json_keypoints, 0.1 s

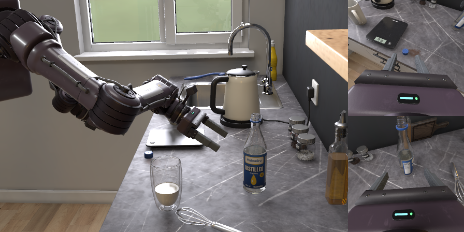R 540 -418 149, 45 -72 -53, -85 -53 0, 100. L 423 -61 122, 75 -31 -59, -38 -92 0, 50. Camera -280 -1250 621, 59 74 -32, 78 -63 -4
{"right": {"points": [485.5, -331.7, 211.7, 590.9, -385.8, 148.6, 489.3, -450.1, 148.7]}, "left": {"points": [333.6, -23.7, 192.1, 409.9, -93.3, 121.6, 436.9, -28.3, 121.8]}}

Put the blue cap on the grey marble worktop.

{"done": true}
